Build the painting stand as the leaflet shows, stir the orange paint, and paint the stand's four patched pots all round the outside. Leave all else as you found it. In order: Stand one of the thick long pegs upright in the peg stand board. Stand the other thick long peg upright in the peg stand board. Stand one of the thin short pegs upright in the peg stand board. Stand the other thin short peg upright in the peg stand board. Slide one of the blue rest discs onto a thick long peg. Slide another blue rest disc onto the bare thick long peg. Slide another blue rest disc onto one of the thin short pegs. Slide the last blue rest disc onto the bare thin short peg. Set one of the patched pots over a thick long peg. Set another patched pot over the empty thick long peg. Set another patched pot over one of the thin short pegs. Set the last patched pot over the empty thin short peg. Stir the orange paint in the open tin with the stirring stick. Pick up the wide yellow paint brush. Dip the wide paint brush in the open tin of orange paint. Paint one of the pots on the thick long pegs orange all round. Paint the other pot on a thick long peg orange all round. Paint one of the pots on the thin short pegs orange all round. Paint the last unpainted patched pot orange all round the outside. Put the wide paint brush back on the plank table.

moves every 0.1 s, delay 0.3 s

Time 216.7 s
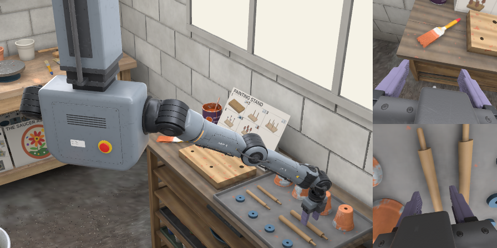C528 R627847680493599512415500447054e559742653 L435817833565564541553500415094e384749730

R497500494500501500500e502500493 L500500498 B503498502
R499499494500501500500e501500494 L502499498 B503498503
R498500493e501500494 L501501496500501500500 B503498503
R497500493e502500494 L501500497 B503498503
R498500492500501500500e502500494 L501500497 B504497503
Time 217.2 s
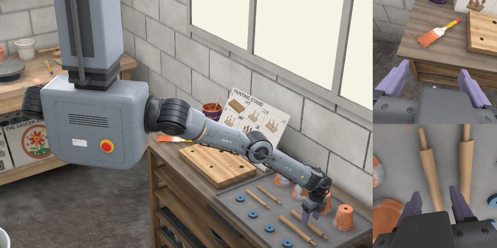C528 R628847680493599512415500447054e563739652 L435817833565564541553500415094e385750730

R497500492e502500495 L501500496 B504497504
R498499492e502499495 L501499497500501500500 B504497504
R497500491500501500500e501499495 L501500496 B504497504
R496500491e501499495 L501501497 B504497503
R497499492 L502500497500501500500 B504497503
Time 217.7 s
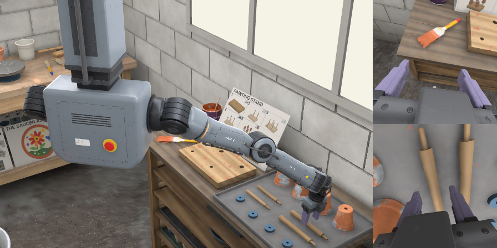C528 R628847681493599512415500447054e565739652 L435817833565564541554500416094e387753728

R498500491500501501500 L502500496 B504497504
R497500492 L501500497 B504497504
R497500492 L501500497500501500500 B504498503
R498500493500501500500 L501500497 B504498503
R497500493 L500500497 B503497503
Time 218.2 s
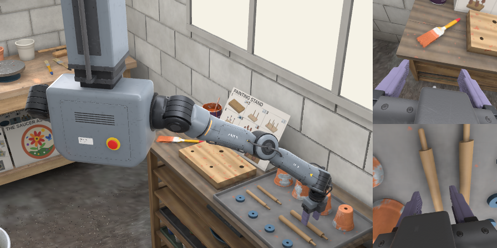C528 R628847680492599512415500447054e568738654 L435817833565564541553500415094e389754728

R498500493 L501500497 B503497503
R499499494 L502500497500501500500 B503498503
R498500496 B503499502
R498500496 L499500499 B502499502
R499500496500501500500 L500500498
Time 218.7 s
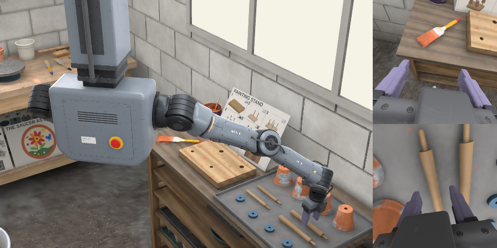C528 R628847680493599511415500447054e570737656 L436817833565564541553500415094e390756727

R499500497 B501499501
hold
hold
hold
hold
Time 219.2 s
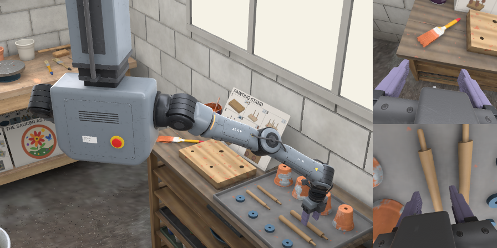C528 R627847680493599512415500447054e571737658 L435817833565564541553500415094e391757727

hold
hold
Re497509490
Re494516482
Re493517482
R500500501e492517485
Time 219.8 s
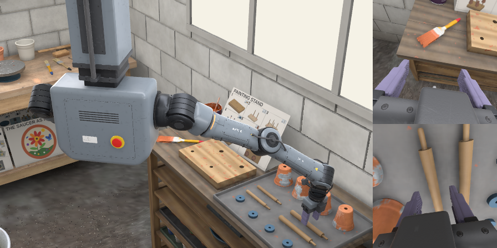C528 R627847681493599512415500447054e571737658 L435817833565564541553500415094e391757727

Re490517487
Re489517490
Re488518493
Re486519495
Re485519498
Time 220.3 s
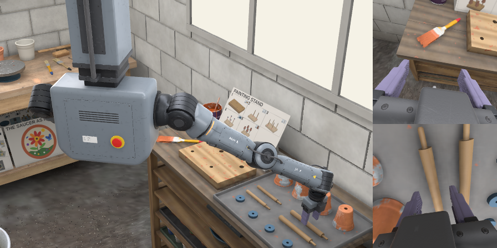C528 R627847681492599512415500447054e567746650 L435817833565564541553500415094e391756727

Re484518501
R501500500e483517504
Re483516506
Re486512506
R499501500
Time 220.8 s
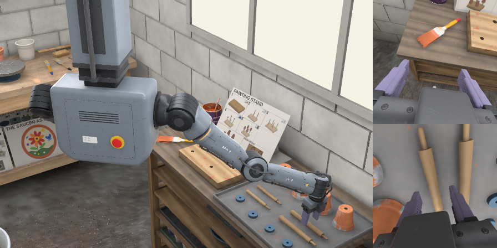C528 R627847680492599512415500447054e559756648 L435817833565564541553500415094e391757727

hold
hold
hold
R500500499 L500500500
R499500495 L501500498 B502499502
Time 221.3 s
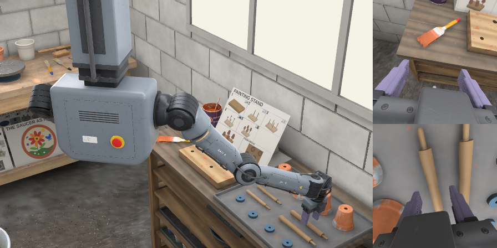C528 R627847680492599512415500447054e554761650 L435817833565564541553500415094e391757727

R497500489500501500500 L503500495500501500500 B505497505
R496499484500502500500 L504500493500502500500 B508495507
R495499480500502500500 L505500492500502500500 B510494509
R495500479500502500500 L505500492500502500500 B510494510
R495501480500502500500 L504500492500502500500 B510494510
R495501482 L503500493 B508495508
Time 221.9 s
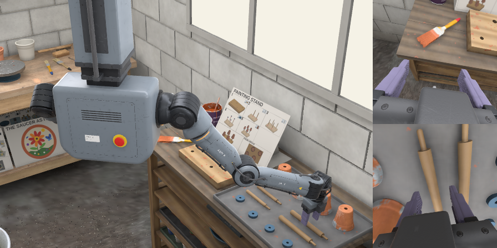C528 R627847680493599512415500447054e553764651 L435817833564564541553501415094e392758727

R497500487500501500500 L503500495500501500500 B506496506
R498500494
hold
L500500500
hold
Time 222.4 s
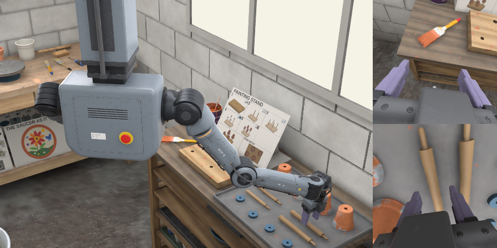C528 R628847681493599512415500447054e552767654 L435817833564565541554501416094e395760726

hold
hold
R502502498503500502500
R503505497505500504500
R504508496506500504500
R504512497507500504500
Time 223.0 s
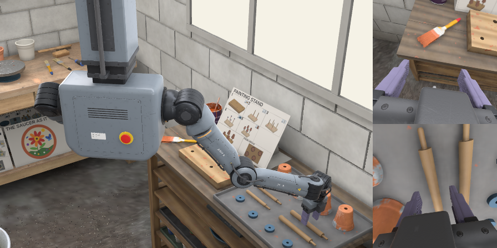C528 R627847680493599512415500447054e552768654 L435817833564565541554501416094e395760726

R502514498
R501513500
R499509500500500500500
R500503500
hold
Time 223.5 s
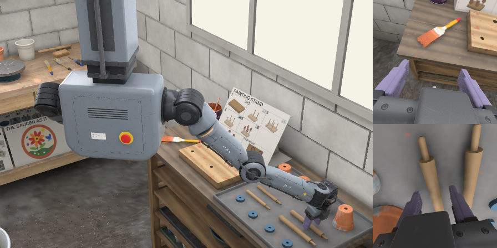C528 R629852679486597522415500447054e560761653 L435817833564565541554501416094e395760726

R500500500500500500460
R500500500500500500460
R500500500500500500460
R500500500500500500460
R500500500500500500463
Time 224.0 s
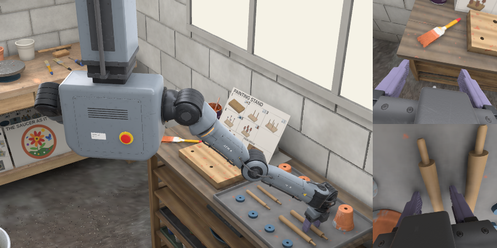C528 R629855679486597522415500447054e561759653 L435817833564565541554501416094e395760726

hold
hold
hold
hold
hold
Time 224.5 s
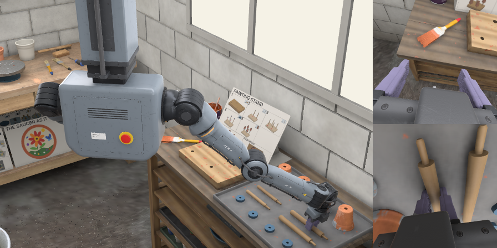C528 R629855679486597522415500447020e562759653 L435817833564565541554501416094e395760726

R500489501
R500478502500499499500
R499478508502495494500
R497482516503490490500
R494485522503488488500
R493487526504487488500
R491488527504487488500
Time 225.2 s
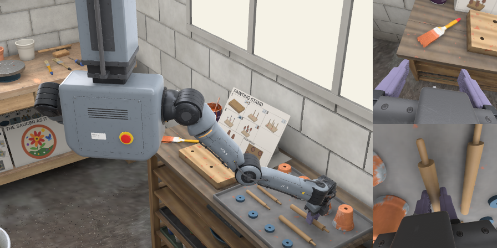C528 R629847681492597523418506442020e556764654 L435817833564565541554501416094e395760726

R490488527504486487500
R488488528504486488500
R487488529504487488500
R486488530504486488500e481509493
R484488531504486489500
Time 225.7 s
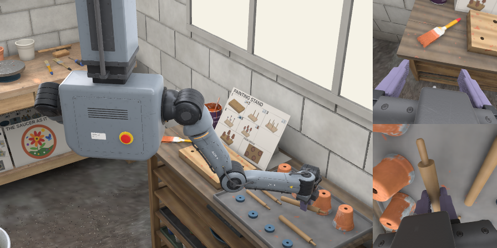C528 R624839696509595528440528425020e542773656 L435817833564565541554501416094e395760726

R483487531504486489500
R482487533505486488500
R480487533505486488500
R479487534505486489500
R479487535505487488500
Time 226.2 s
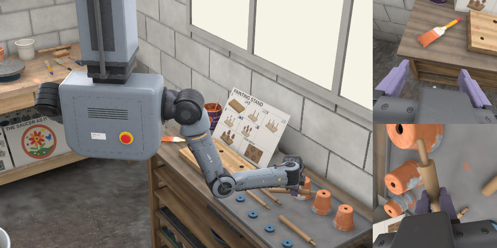C528 R616832713521590539470544415020e532778653 L435817833564565541554501416094e395760726

R478488535505487488500
R476488536505486488500
R475487537505486488500
R475487537506487488500
R474488537506487488500
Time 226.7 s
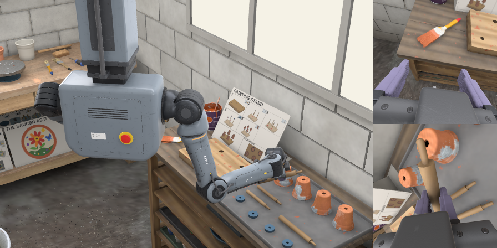C528 R604825733529580553504554416020e523781649 L435817833564565541554501416094e395760726

R473489538505487488500
R473489539505488487500
R473489540506488487500
R472490539506488487500
R471491540505488486500
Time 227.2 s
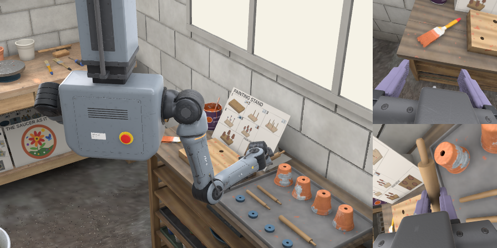C528 R590818754531567567537556426020e520781647 L435817833564565541554501416094e395760726

R471491540505488486500
R471492540505489486500
R471493540505490486500
R471493540504490485500
R471494540504490485500
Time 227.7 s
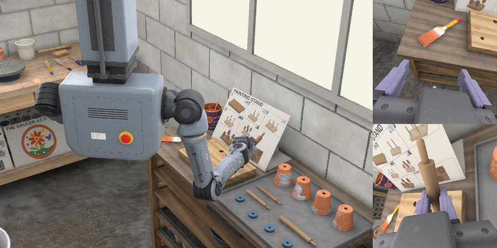C528 R575813777530552580567548444020e519782651 L435817833564565541554501416094e395760726

R472495539504490485500
R472496539504491484500
R472497539503492484500
R472498538502492484500
R474500536502492484500
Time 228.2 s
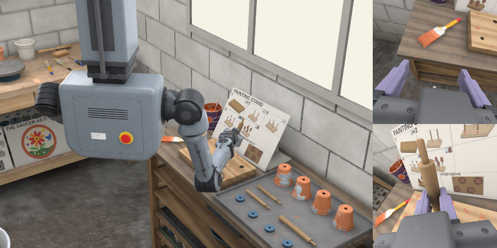C528 R559810799527537589588529461020e520781662 L435817833564565541554501416094e395760726

R478503532502494485500
R485510522501496490500
R492516510500498496500
R497512502
R499504500500500500500
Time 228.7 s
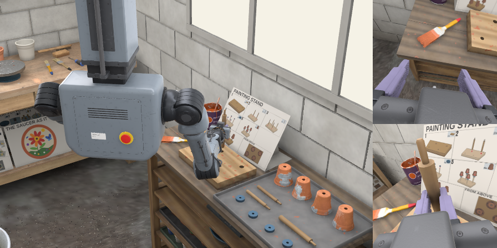C528 R546811819524526593597502475020e519777679 L435817833564565541554501416094e395760726

hold
hold
R501504500
R501508500
R500509500501500499500
R500510500
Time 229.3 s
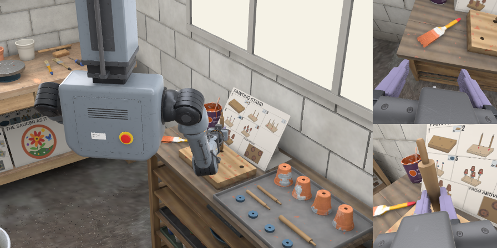C528 R544815821523526594597500476020e518776683 L435817833564565541554501416094e395760726

R500512500500500500500
R500513500
R500514500
R500513500
R500508500
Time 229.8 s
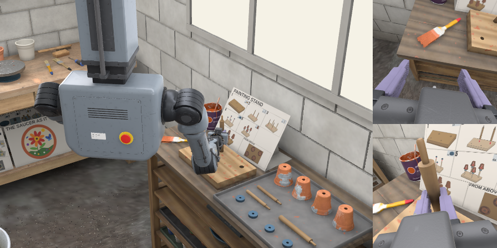C528 R545820821524525594597500476020e518775685 L435817833564565541554501416094e395760726

hold
hold
hold
R500500500500500500533
hold
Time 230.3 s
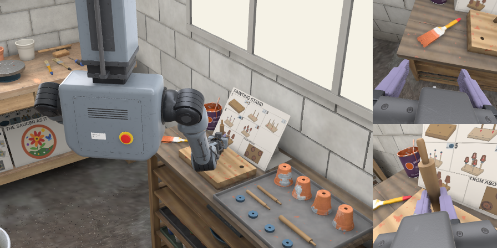C528 R545825821524525594597500476020e517774688 L435817833564565541554501416094e395760726

hold
hold
hold
hold
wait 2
R499498494
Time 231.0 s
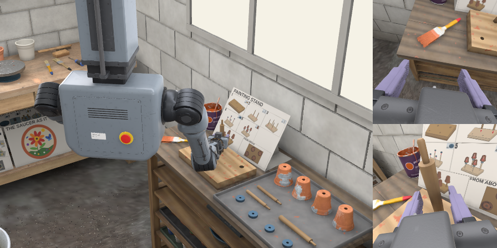C528 R545825821524525594597500476053e517774688 L435817833564565541554501416094e395760726

R497493485
R497490474499502501500
R499488465499505504500
R503490463498508507500
R509494466497512509500e490508469
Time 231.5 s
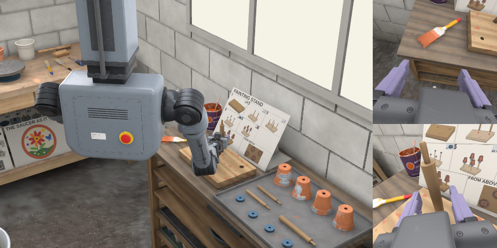C528 R544823816524526594597500475053e517776683 L435817833564565541553501416094e395760726

R513497470497514511500
R515499470497514512500
R516500469497514511500
R516500469497515511500
R517500469497515512500
